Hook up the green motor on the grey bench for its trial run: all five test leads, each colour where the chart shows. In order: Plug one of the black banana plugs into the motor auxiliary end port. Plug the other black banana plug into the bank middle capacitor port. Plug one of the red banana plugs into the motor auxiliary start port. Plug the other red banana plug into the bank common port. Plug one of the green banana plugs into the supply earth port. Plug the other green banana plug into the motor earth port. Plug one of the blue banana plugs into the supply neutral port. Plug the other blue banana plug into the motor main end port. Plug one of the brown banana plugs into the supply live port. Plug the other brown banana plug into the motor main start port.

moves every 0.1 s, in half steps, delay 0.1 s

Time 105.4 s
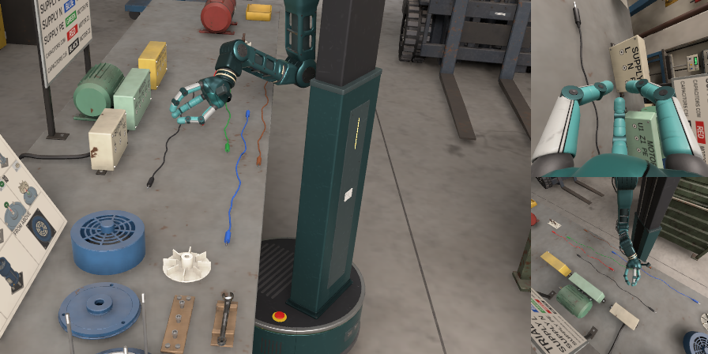C529 R449678639424545453435449557022t500480652i517510652m483510652e531668709

R490514455506468492500
R490514455503468495500
R491516457501468496500
R489518457499470496500
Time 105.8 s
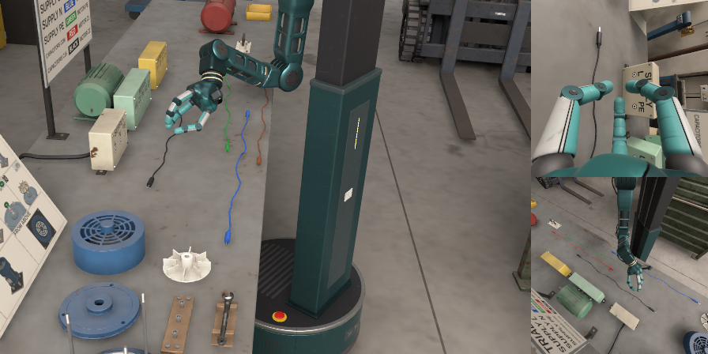C529 R448682628440550438421451538022t500480652i517510652m483510652e520667702

R489518457499470498500
R489520457499468498500
R490524461499468496500
R491526465498470494500
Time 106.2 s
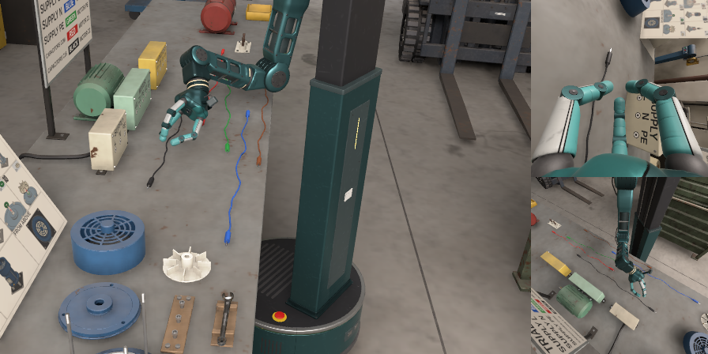C529 R446686619457550425414453518022t500480652i517510652m483510652e509665696

R493526471500474494500
R493524477503478495500
R495526483503484497500
R496526487503490497500
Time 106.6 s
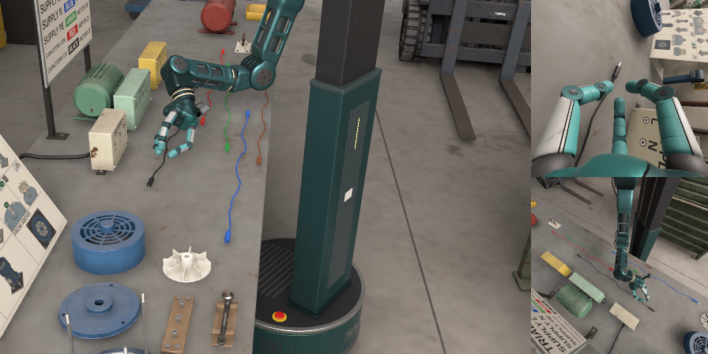C529 R444692612474552419410456501022t500480652i517510652m483510652e500662691

R498516492
hold
R500500500500500500500
hold
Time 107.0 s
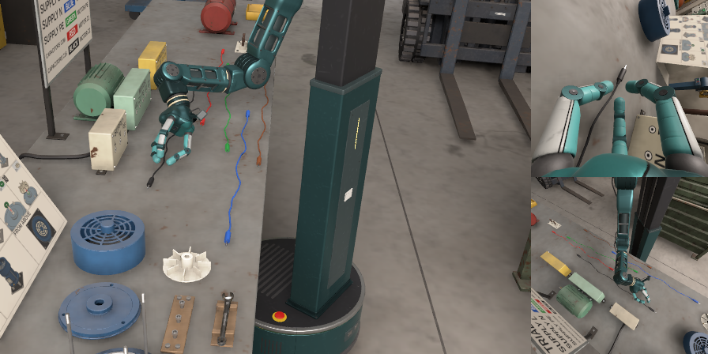C529 R444695611477553418410457498022t500480652i517510652m483510652e499661690

R499500498t500497500i502501500m498501500
R494502489500494500500
R490504480500488500500i502501500m498501500
R485504471500486500500
R483504466500484500500
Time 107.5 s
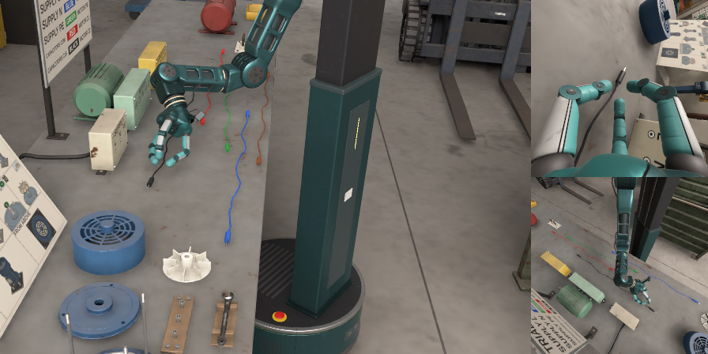C529 R443695608482553417410458493027t500477652i519511652m481511652e493658687

R482506464500482500500
R483510466500482500500
R487516471502488499500
R490520476502494499500
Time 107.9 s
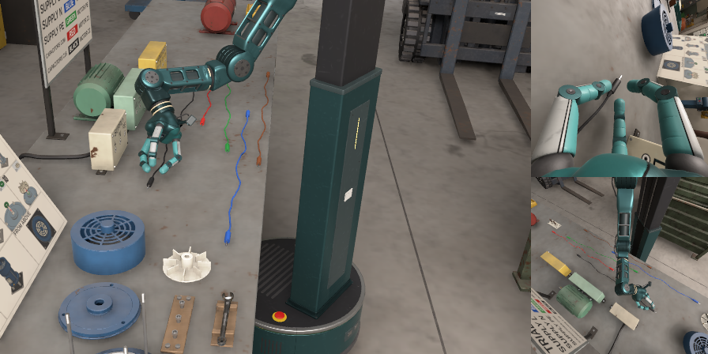C529 R439697601492552415411457483028t500477652i519511652m481511652e485652681

R495520483
R499516492
R501512497
R500510500t500502500i498499500m502499500
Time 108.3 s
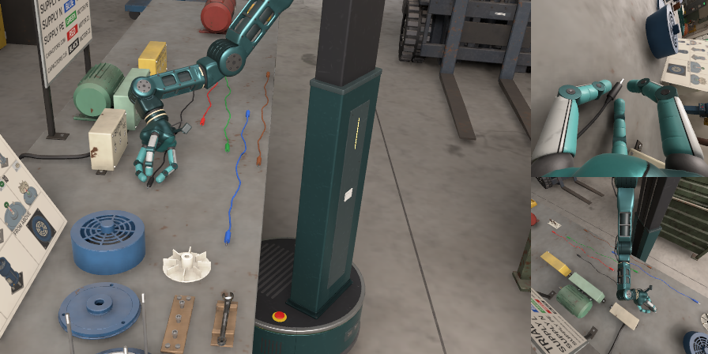C529 R438701597494553415412458480027t500478652i519511652m481511652e480647676

R500512500t500503501i496498500m504498500
R500512500t500503501
R500512500t500503501i496498500m503498501
R500512500t500503501i496498500m503498501
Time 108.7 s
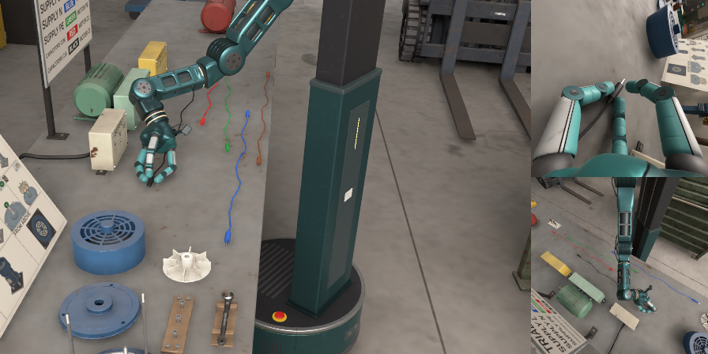C529 R438702597494552415412457480017t500484652i516509652m486508652e479647676

Rt500499500i497498499m501500500
Rt500503498i493496496m506497496
Rt500508495i488493492m511494492
Rt500509496i489494493m512493493
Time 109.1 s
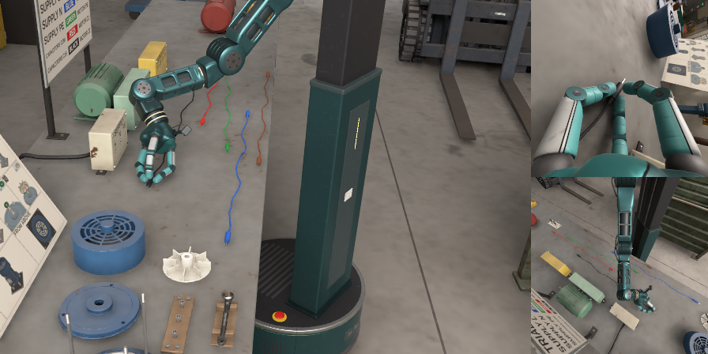C529 R438702596494552415412457480010t500485651i510506650m488507651e479647676

Rt500509496i492496496
Ri497498499
hold
hold
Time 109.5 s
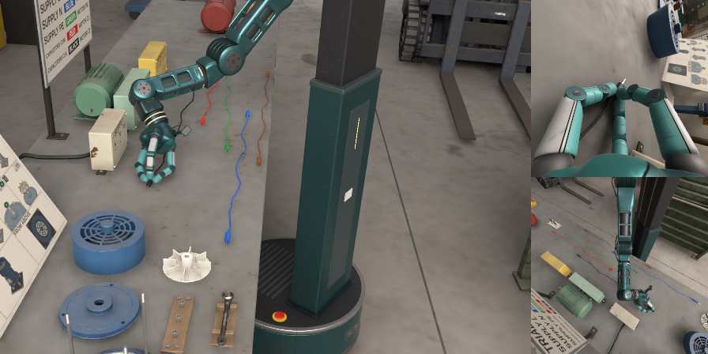C529 R438702596494553415412457480004t500486651i503502646m489507651e479647676

R503504501t500504498i499499499m506497497
R503502501t500499500i500500499m501500500
R501500502i501501500m499500500
R501498502t500498500i502501501m499501500
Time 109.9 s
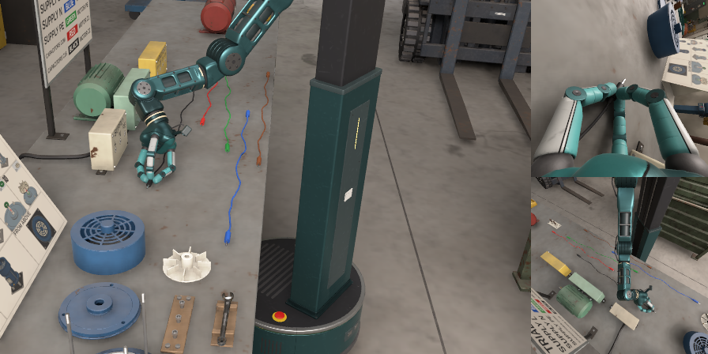C529 R438702596494553415412457480004t500485651i503502646m488507651e480647676

R502486508i502501501
R504472513500502500500
R510464531500508500500
R516462550498512501500t500499500i506504502m498501500
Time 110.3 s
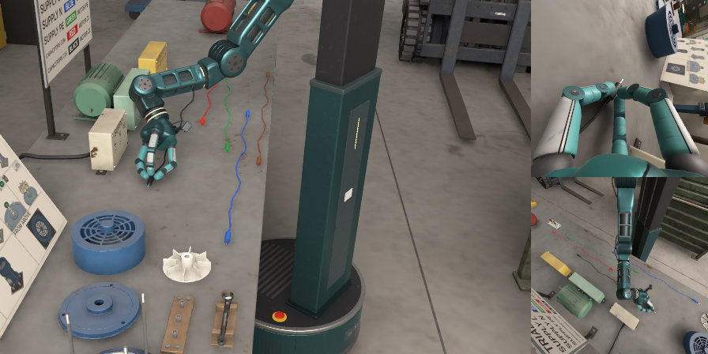C529 R438699598493553416412458480008t500483651i505503646m487508651e482649678

R520466563498518501500t500498501i509505504m497502501
R520470565500520500500t500498501i509505504
R517476555500516500500t500498501i507504504m498501501
R513484540498510501500
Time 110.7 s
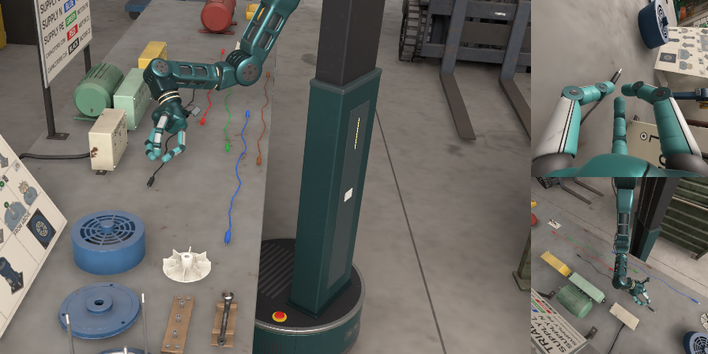C529 R442691612481553418410457493018t500482652i513508650m484509652e496660690

R507494521i503502502
hold
hold
R496506487499496498500t500497500i503502500m497502500
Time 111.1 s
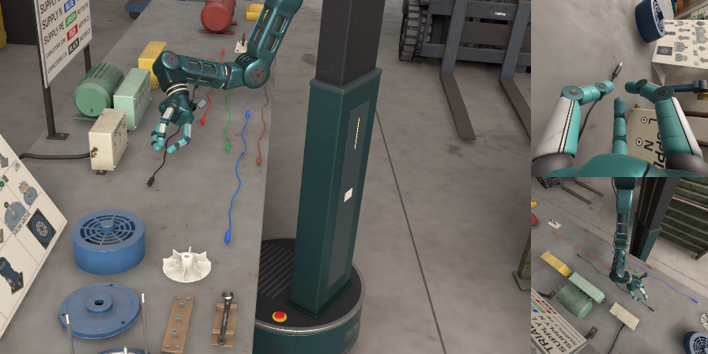C529 R444689616479553418410457496021t500481652i516509652m484509652e498662692

R491512471499492498500
R487516458500488500500
R482520451502486499500
R482522451502486499500
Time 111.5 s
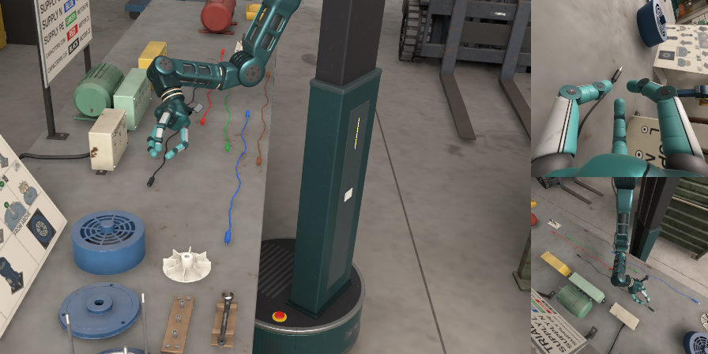C529 R442692609485553416410458489027t500478652i519511652m481511652e490657686

R485524452500486500500
R490526461500490500500
R493526473
R497522484
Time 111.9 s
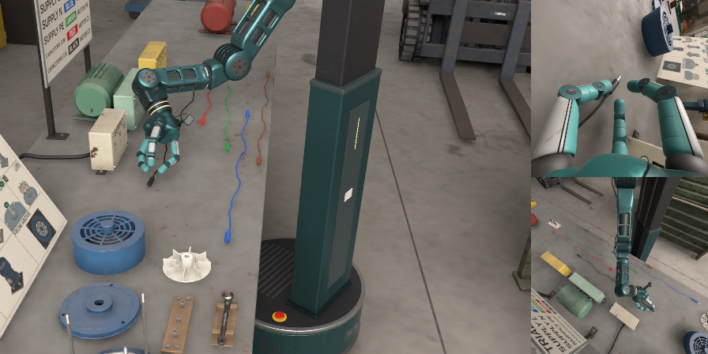C529 R439697600492553415411458482028t500478652i519511652m481511652e484651680

R499518492
R499512498
R500508500t500502500i498499500m502499500
R500508500t500504501i496497500m503498501
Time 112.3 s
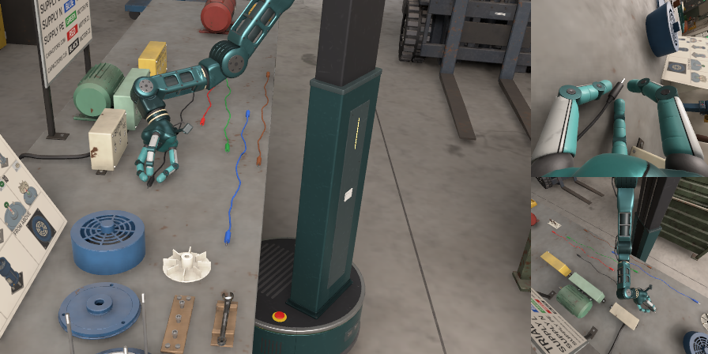C529 R438701598493553415411458482027t500478652i519511652m481511652e482649678

R500510500
R500510500t500504501i495497500m503498501
Rt500504500i495497500m503498500
Rt500503498i494497497m504497498
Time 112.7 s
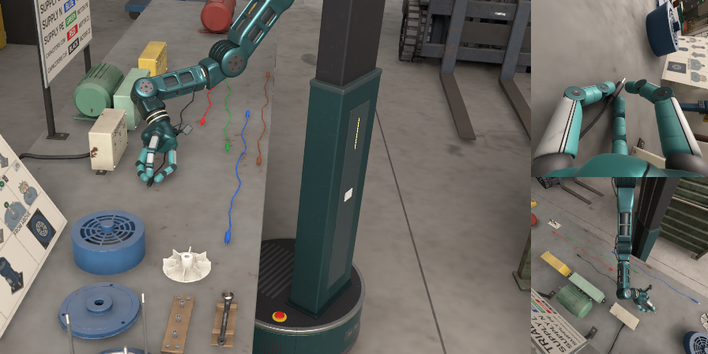C529 R438702598492553415411458482015t500485652i515508653m486508652e481649677

Rt500507496i490494494m509495495
Rt500510495i487493492m514492492
Ri491495494m512493493
Rt500510495i495497497m512493493
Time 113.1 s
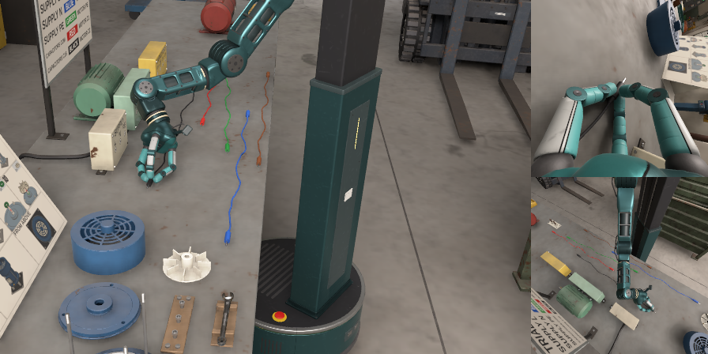C529 R438702598492553415411458482005t500486651i505503648m488507651e481649677

hold
Ri498499499
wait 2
R503492501
R501476502
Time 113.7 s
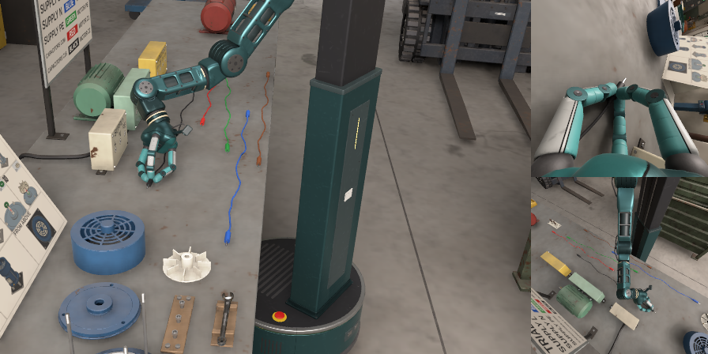C529 R438702598492553416411458482003t500486651i503502646m488507651e481649678

R500454506500506500500t500508497i500500501m510494495
R501442516500512500500t500506497i502501501m507495496
R502438539502520499500t500507497i501500501m508494496
R503440562504526499500t500508496i499499499m510493494
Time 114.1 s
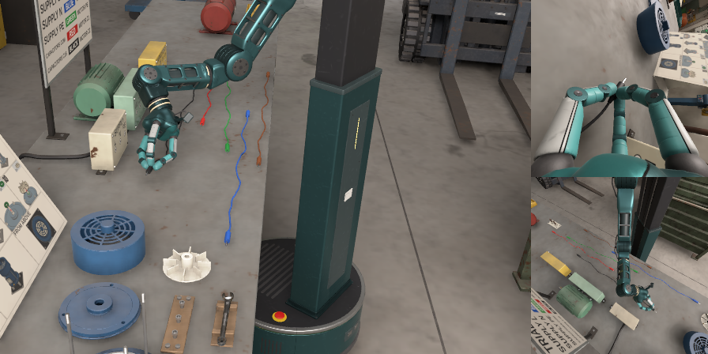C529 R438690602485554417410458489004t500486652i504502647m488507651e487654682

R503458583504530499500t500509495i497498498m511493493
R503478596506532498500t500510495m512492493
R503494602507534496500m512492493
R503502604507534496500m512492493
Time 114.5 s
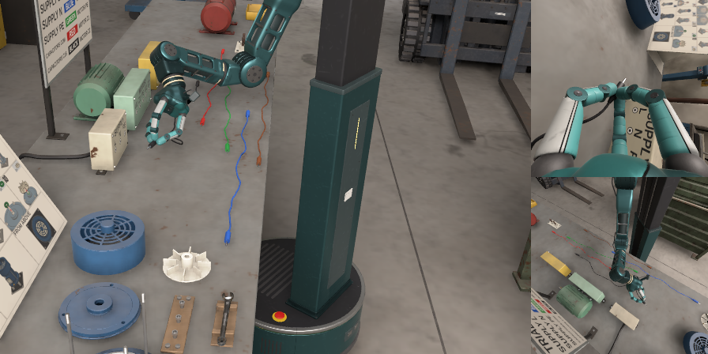C529 R438684622467558426409460509003t500487651i503502646m488507651e499662693

R503506602507532496500
R505506601507532496500
R503506602505534496500
R503506602505534496500
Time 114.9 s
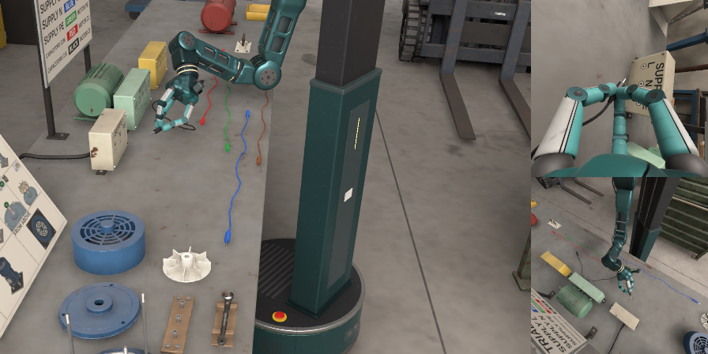C529 R439685642453563437412462527003t500487651i503502646m488507651e508665700

R502506600503534497500
R502506600502534499500
R502506600501534502500m511492493
R503506602499532503500
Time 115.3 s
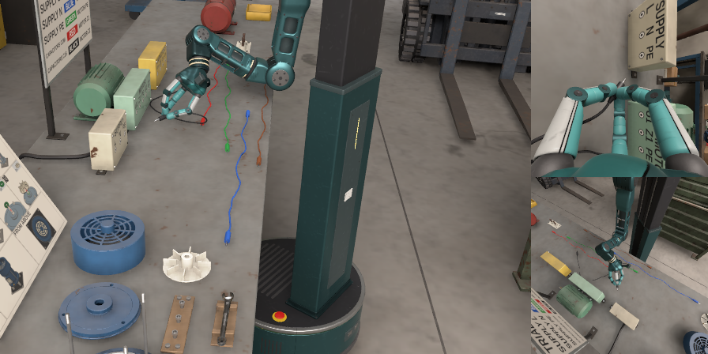C529 R439686665440564452421462548003t500487651i503502646m488507651e519667706

R505508601497532505500
R503508602498534507500
R502506600498534507500
R502506600499534509500i497498498m511492494
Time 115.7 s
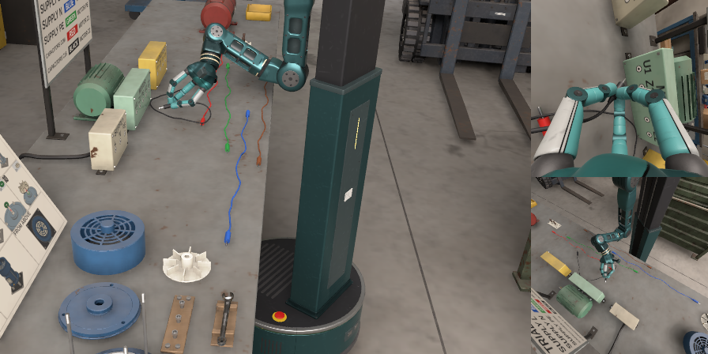C529 R440687691427560469439461569003t500487651i503501646m488507651e532668705

R500508601499534509500m511492494
R496508602499534509500m511492494
R489510598501534508500t500509496m512492493
R480512588500532506500m512492493
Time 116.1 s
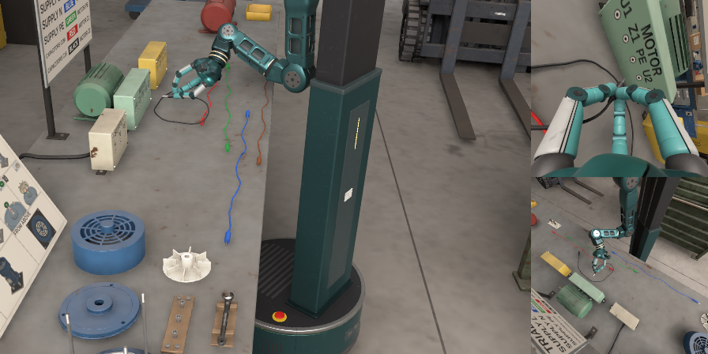C529 R439689713417555488461459582003t500487651i502501646m488507651e534667702

R469514568501526504500m511492493
R461516548501520502500m511492493
R460514527500514500500m511492493
R468510510i498498498m511492493
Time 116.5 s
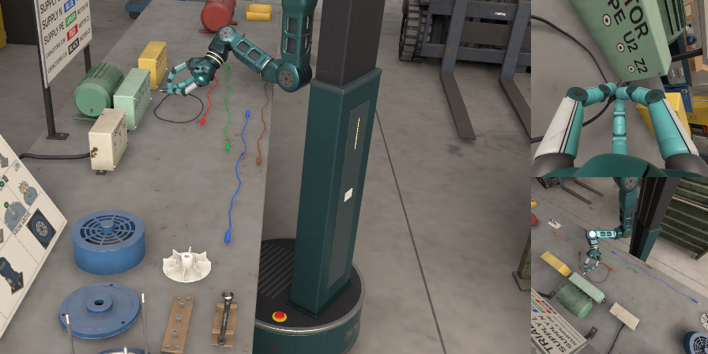C529 R432692725416554500474459587003t500487652i502501646m488507651e531668704

R482504502502502499500t500507496i500499499m509493494
Rt500506497i502501501m507494496
R502500499m507494496
Rt500504498i504502502m504495497
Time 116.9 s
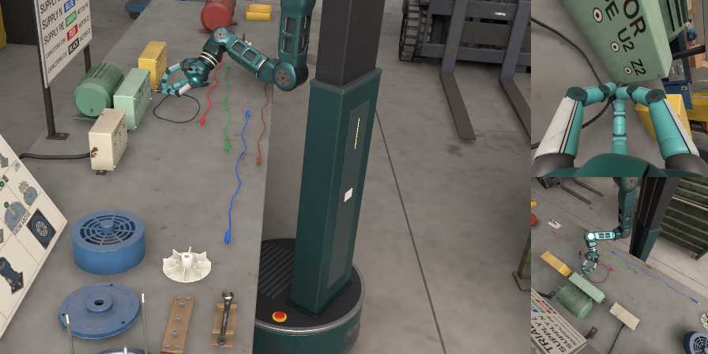C529 R429693725416554502475458587004t500486651i503502646m488507651e528668706

Rt500503499i504503503m504496498
Rm504496498
Rm504496498
Rt500505498i500500501m505495497
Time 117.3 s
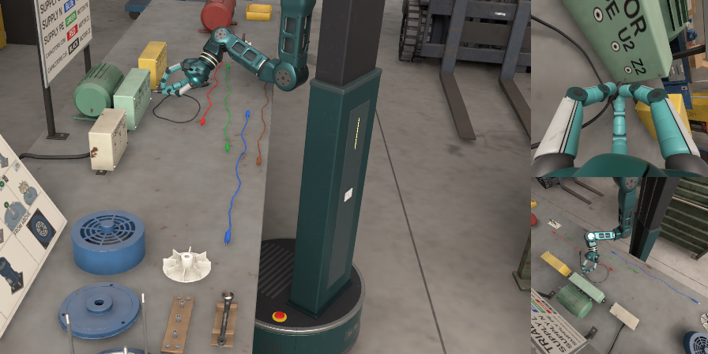C529 R429693726416554502475458587008t500486652i507504649m488507652e528668705

R500500500i499500500m505495497
Rm505495497
Rm505495497
Rm505495497
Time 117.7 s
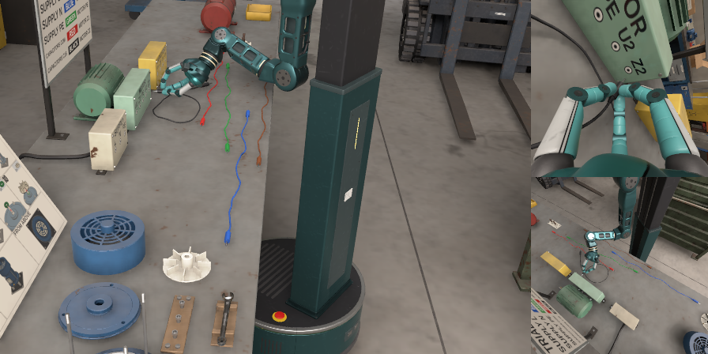C529 R429693725416554502475458587007t500486652i507504649m488507652e528668705

Rm505495497
Rm505495497
Rm505495497
Rm505495497
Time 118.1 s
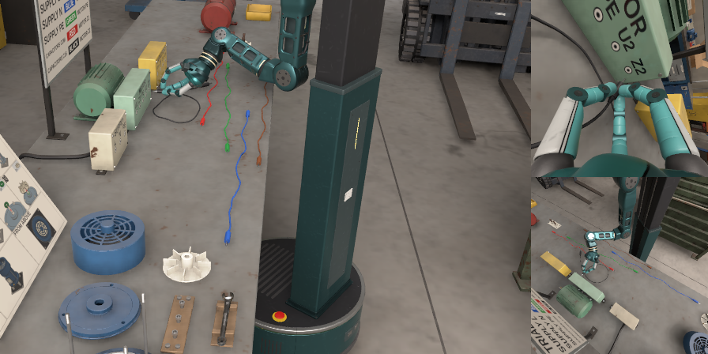C529 R429693726416554502475458587007t500486652i507504649m488507652e528668705

Rm505495497
Rm505495497
Rm505495497
Rm505495497
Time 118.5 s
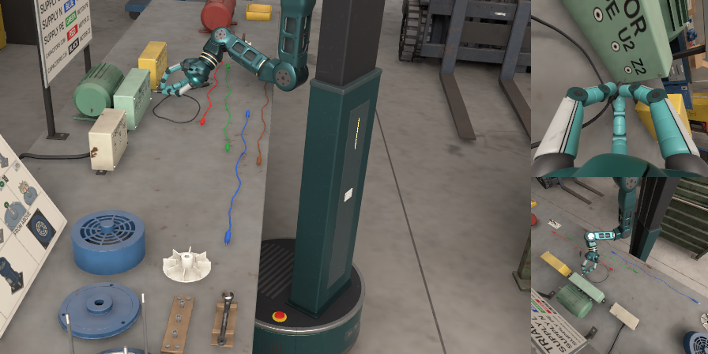C529 R429693726416554502475458587007t500486652i507504649m488507652e528668705

Rm505495497
Rm505495497
Rm505495497
Rm505495497
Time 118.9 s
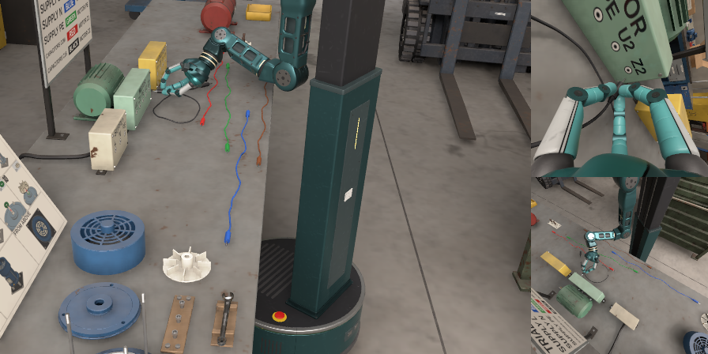C529 R429693726416554502475458587007t500486652i507504649m488507652e528668705

Rm505495497
Rm505495497
Rm505495497
Rm505495497
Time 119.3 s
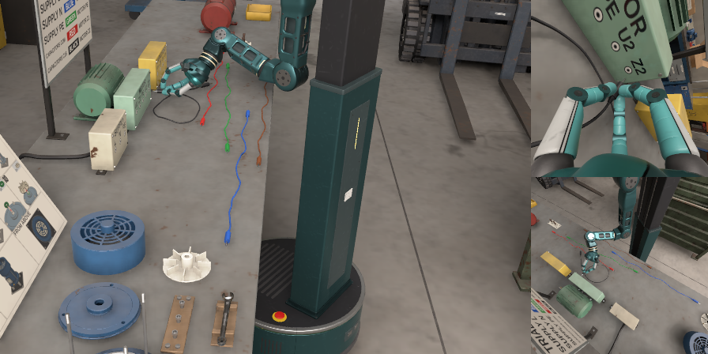C529 R429693726416554502475458587007t500486652i507504649m488507652e528668705

Rm505495497
Rm505495497
Rm505495497
Rm505495497
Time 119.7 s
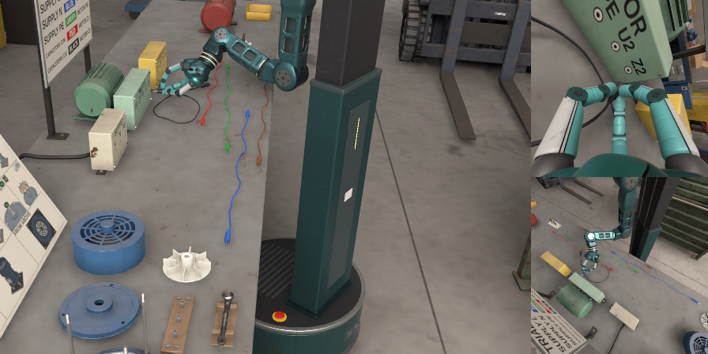C529 R429693726416554502475458587007t500486652i507504649m488507652e528668705

Rm505495497
Rm505495497
Rm505495497
Rm505495497
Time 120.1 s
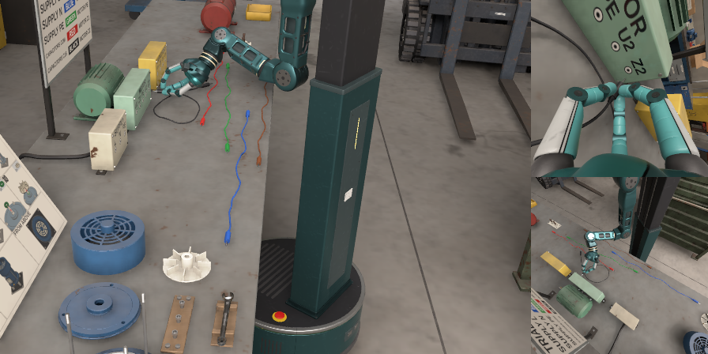C529 R429693726416554502475458587007t500486652i507504649m488507652e528668705

Rm505495497
Rm505495497
Rm505495497
Rm505495497
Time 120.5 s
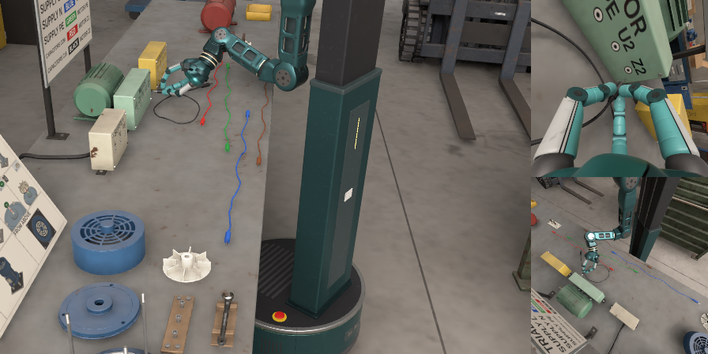C529 R429693726416554502475458587007t500486652i507504649m488507652e528668705

Rm505495497
Rm505495497
Rm505495497
Rm505495497
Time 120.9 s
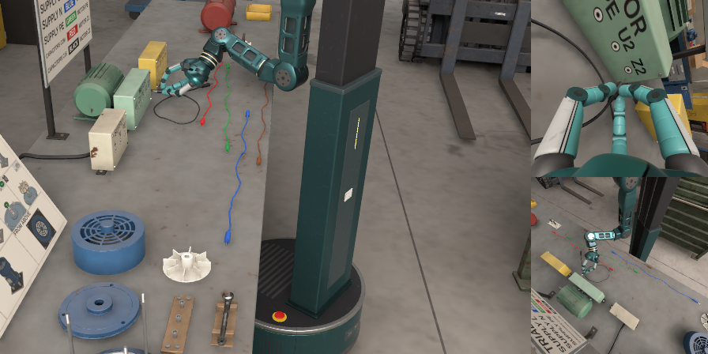C529 R429693726416554502475458587007t500486652i507504649m488507652e528668705

Rm505495497
Rm505495497
Rm505495497
Rm505495497
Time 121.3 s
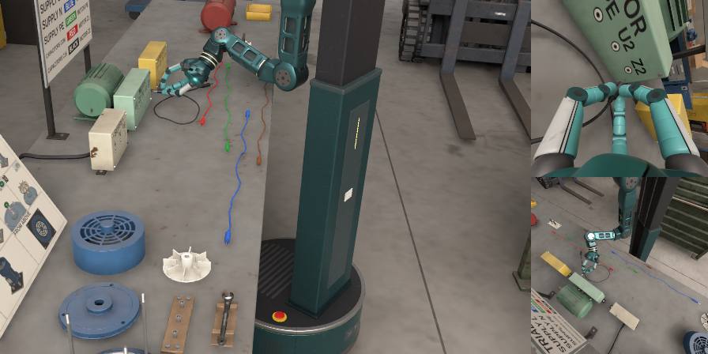C529 R429693726416554502475458587007t500486652i507504649m488507652e528668705

Rm505495497
Rm505495497
Rm505495497
Rm505495497
